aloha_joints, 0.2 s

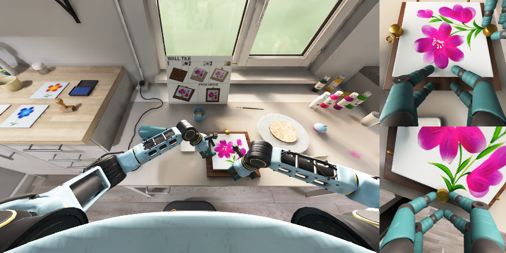R joints 22 67 -60 134 49 -81 130, 283 -223 51, 0 1 -100, 39 -92 -1, 18, tips 18 -18 131, 19 17 131, -19 8 128, -19 -5 128. L joints 34 12 -63 86 54 -64 55, 404 -109 40, 0 -56 -83, -100 1 0, 30, tips 19 23 131, 19 -23 131, -19 -23 131, -19 23 131. Torso joints 724. Base. Head 0 55. Camera 123 -1 653, 57 0 -82, 0 -100 0
[0.593, 0.206, -1.102, 1.501, 0.943, -1.115, 0.953, 0.27, 0.019, 0.023, 0.131, 0.019, -0.023, 0.131, -0.019, -0.023, 0.131, -0.019, 0.023, 0.131, 0.377, 1.178, -1.056, 2.342, 0.855, -1.406, 2.272, 0.16, 0.018, -0.018, 0.131, 0.019, 0.017, 0.131, -0.019, 0.008, 0.128, -0.019, -0.005, 0.128, 0.724, 0.000, 0.000, 0.000, -0.001, 0.960]

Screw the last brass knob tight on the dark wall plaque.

[0.587, 0.205, -1.105, 1.487, 0.942, -1.102, 0.943, 0.27, 0.019, 0.023, 0.131, 0.019, -0.023, 0.131, -0.019, -0.026, 0.131, -0.019, 0.029, 0.132, 0.362, 1.161, -1.045, 2.346, 0.843, -1.421, 2.584, 0.03, 0.018, -0.008, 0.128, 0.019, 0.002, 0.125, -0.019, 0.004, 0.127, -0.019, -0.002, 0.127, 0.724, 0.000, 0.000, 0.000, 0.001, 0.959]
